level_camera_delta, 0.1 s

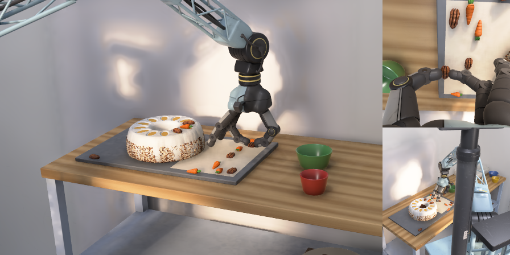R 131 616 1665, 0 100 1, -88 0 48, 12, tips 0 -21 158, 30 112 167, 0 15 160, -30 112 167. Base. Camera 669, -2 32 95, 100 6 0

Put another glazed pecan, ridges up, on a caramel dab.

R483455507500507500488t500501499i500499501m500498499r500499501 B500500500
